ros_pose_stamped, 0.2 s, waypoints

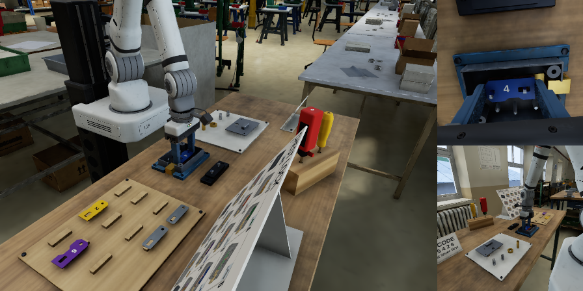R 414 -147 23, 0 0 -100, -1 -100 0, 64. Base. Camera 843 -729 490, -40 75 -52, 87 48 2
pose: {position: {x: 0.4140, y: -0.1471, z: 0.0226}, orientation: {x: -1.000, y: 0.004, z: -0.002, w: 0.002}}
gripper: {position: 0.0641}
base: {forward: 0.0000, left: 0.0000, turn_left: 0.000}

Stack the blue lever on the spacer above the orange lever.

pose: {position: {x: 0.4142, y: -0.1470, z: 0.0214}, orientation: {x: -1.000, y: 0.004, z: 0.001, w: -0.001}}
gripper: {position: 0.0791}
